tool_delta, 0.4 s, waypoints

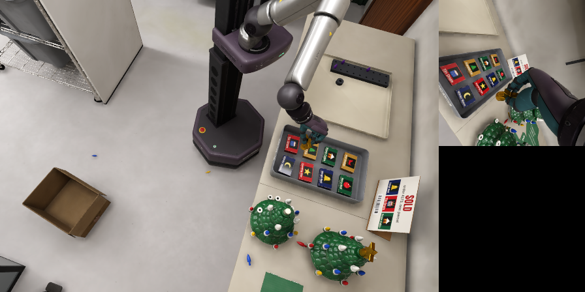R 356 834 404, 3 94 -34, 99 0 10, 6, tips 15 35 124, 23 55 126, 6 57 125, -10 42 56, -22 42 51. Base. Camera 1953, 4 91 41, 100 -5 0

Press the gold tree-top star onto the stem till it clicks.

R345424507512499533494t504528488i497484493m499488494r500499501l501500500 B500500500
